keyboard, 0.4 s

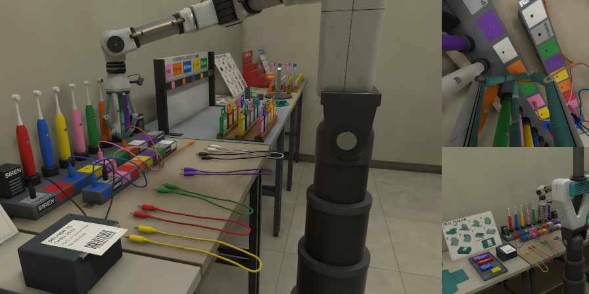R -327 310 1088, 0 100 0, 22 0 -98, 1, tips 0 -5 199, 7 5 199, -6 4 200. Base. Camera 391, 0 31 95, 100 1 0

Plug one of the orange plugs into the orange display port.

> d2 f15 s2 z2
